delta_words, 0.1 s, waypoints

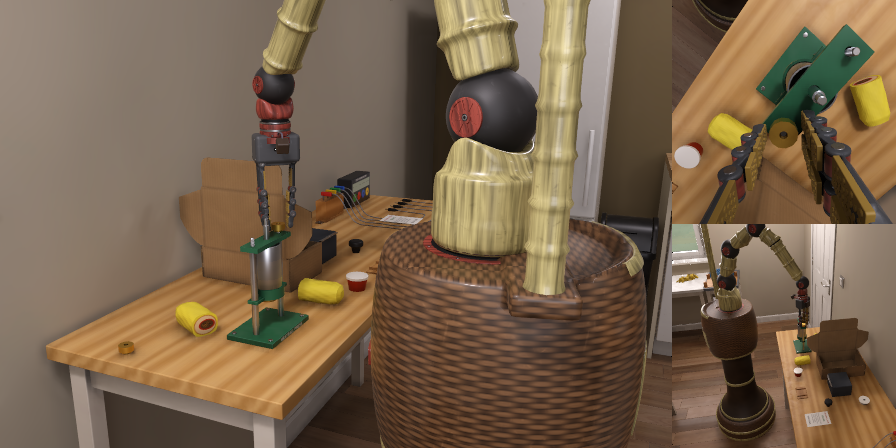R -125 339 1291, 0 100 0, -95 0 -30, 36. Base. Camera 1432, 0 26 96, 100 1 0

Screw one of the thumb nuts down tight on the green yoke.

R up 1 away 1 ccw 43 B500500500
